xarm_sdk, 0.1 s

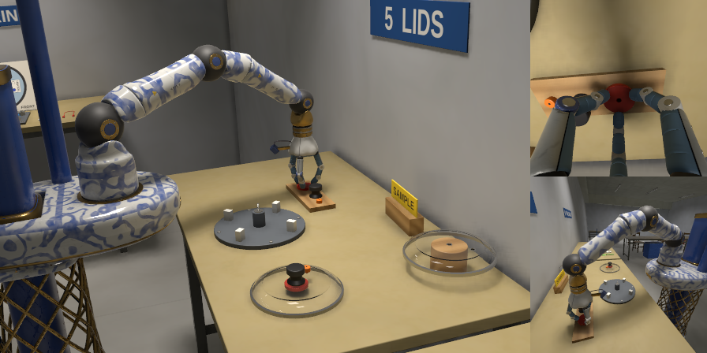R 636 196 42, -1 0 -100, 57 82 -1, 35, tips 0 -23 147, 23 13 147, -24 14 147. Base. Camera 77 -1407 667, 25 91 -33, 96 -28 -7
arm.set_servo_cartesian([635.8, 196.4, 42.4, -179.6, -0.1, 145.1])
arm.set_gripper_position(211)
arm.move_thumb(0.0, -23.3, 146.8)
arm.move_index(22.9, 12.9, 146.9)
arm.move_middle(-23.6, 13.7, 146.9)
base.move(0.0, 0.0, 0.0)

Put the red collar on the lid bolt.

arm.set_servo_cartesian([635.0, 196.1, 69.1, -179.6, -0.1, 142.6])
arm.set_gripper_position(123)
arm.move_thumb(0.0, -11.4, 141.8)
arm.move_index(7.9, 3.9, 140.0)
arm.move_middle(-8.7, 4.7, 140.0)
base.move(-0.2, -0.1, 0.0)
